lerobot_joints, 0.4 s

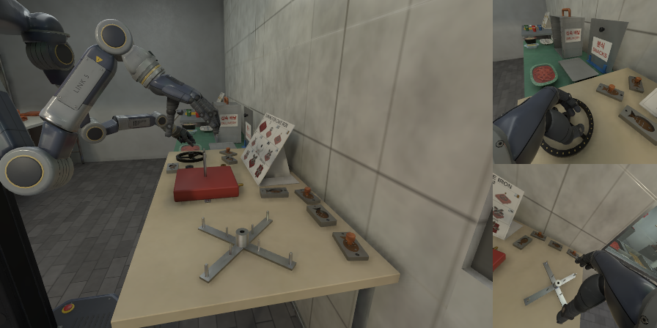R joints 19 37 -25 109 10 -99 22, 539 -186 325, 12 10 -99, 98 -14 11, 96, tips 15 -12 123, 21 106 124, 4 106 125, -13 107 122, -28 104 102. L joints 66 25 -33 68 4 -39 63, 515 581 99, 60 -8 -80, -14 -99 0, 23, tips 15 -28 124, 23 -66 125, 6 -66 125, -10 -41 66, -21 -39 59. Torso joints 701. Base. Camera 554 -804 443, 18 93 -33, 98 -19 0
{"right_j1.pos": 19.3, "right_j2.pos": 37.4, "right_j3.pos": -25.1, "right_j4.pos": 108.8, "right_j5.pos": 9.7, "right_j6.pos": -98.9, "right_j7.pos": 22.4, "right_grip.pos": 100, "right_thumb_x.pos": 14.9, "right_thumb_y.pos": -12.0, "right_thumb_z.pos": 123.1, "right_index_x.pos": 21.1, "right_index_y.pos": 105.6, "right_index_z.pos": 124.2, "right_middle_x.pos": 3.9, "right_middle_y.pos": 106.3, "right_middle_z.pos": 125.3, "right_ring_x.pos": -12.5, "right_ring_y.pos": 106.7, "right_ring_z.pos": 121.6, "right_little_x.pos": -28.2, "right_little_y.pos": 104.4, "right_little_z.pos": 102.2, "left_j1.pos": 66.4, "left_j2.pos": 24.8, "left_j3.pos": -33.4, "left_j4.pos": 67.7, "left_j5.pos": 4.3, "left_j6.pos": -38.7, "left_j7.pos": 63.4, "left_grip.pos": 24, "left_thumb_x.pos": 15.3, "left_thumb_y.pos": -28.4, "left_thumb_z.pos": 124.2, "left_index_x.pos": 23.4, "left_index_y.pos": -66.3, "left_index_z.pos": 125.2, "left_middle_x.pos": 6.1, "left_middle_y.pos": -66.2, "left_middle_z.pos": 125.0, "left_ring_x.pos": -9.6, "left_ring_y.pos": -40.6, "left_ring_z.pos": 66.0, "left_little_x.pos": -21.3, "left_little_y.pos": -39.2, "left_little_z.pos": 59.3, "t1.pos": 701.2, "forward.pos": 0.0, "left.pos": 0.0, "turn_left.pos": 0.0}

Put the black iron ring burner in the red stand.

{"right_j1.pos": 19.3, "right_j2.pos": 37.4, "right_j3.pos": -25.1, "right_j4.pos": 108.8, "right_j5.pos": 9.7, "right_j6.pos": -98.9, "right_j7.pos": 22.4, "right_grip.pos": 100, "right_thumb_x.pos": 14.9, "right_thumb_y.pos": -12.0, "right_thumb_z.pos": 123.1, "right_index_x.pos": 21.1, "right_index_y.pos": 105.6, "right_index_z.pos": 124.3, "right_middle_x.pos": 3.9, "right_middle_y.pos": 106.3, "right_middle_z.pos": 125.3, "right_ring_x.pos": -12.6, "right_ring_y.pos": 106.7, "right_ring_z.pos": 121.6, "right_little_x.pos": -28.2, "right_little_y.pos": 104.3, "right_little_z.pos": 102.2, "left_j1.pos": 80.1, "left_j2.pos": 27.3, "left_j3.pos": -37.4, "left_j4.pos": 62.3, "left_j5.pos": 33.0, "left_j6.pos": -35.5, "left_j7.pos": 30.3, "left_grip.pos": 54, "left_thumb_x.pos": 15.1, "left_thumb_y.pos": -13.4, "left_thumb_z.pos": 124.2, "left_index_x.pos": 23.6, "left_index_y.pos": -80.2, "left_index_z.pos": 125.2, "left_middle_x.pos": 6.0, "left_middle_y.pos": -80.0, "left_middle_z.pos": 125.0, "left_ring_x.pos": -9.6, "left_ring_y.pos": -40.6, "left_ring_z.pos": 66.2, "left_little_x.pos": -21.5, "left_little_y.pos": -39.1, "left_little_z.pos": 59.9, "t1.pos": 701.2, "forward.pos": 0.0, "left.pos": 0.0, "turn_left.pos": 0.0}
